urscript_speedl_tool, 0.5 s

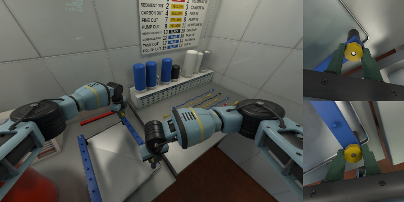R 11 515 192, 0 100 0, 94 0 35, 31. L -202 515 469, 1 100 0, 26 0 97, 31. Base. Head 0 40. Camera 615, 0 64 77, 100 0 0

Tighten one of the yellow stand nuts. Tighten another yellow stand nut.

speedl(in_tool([0.000, 0.000, 0.000, 0.01, 0.00, 2.01]), a=5) # right
rq_move(205) # right
speedl(in_tool([0.000, -0.001, 0.000, 0.01, 0.00, 2.03]), a=5) # left
rq_move(205) # left
set_base([0.000, 0.000, 0.000])
set_head([0.00, 0.00])
